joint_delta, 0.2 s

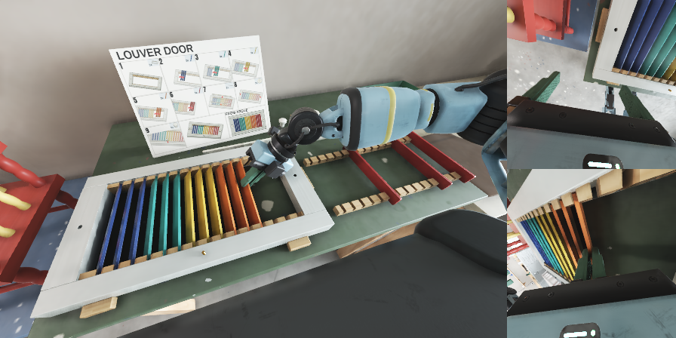R joints 128 46 -109 114 -67 40 53, 464 -77 877, -1 64 -76, 0 -76 -64, 5. L joints 147 79 -89 131 113 -107 55, 341 351 1029, 0 0 -100, 0 -100 0, 110. Torso joints 363. Base. Camera 203 -21 1259, 61 -18 -77, -28 -96 0

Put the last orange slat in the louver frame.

R500500499501497498501495 B500500500
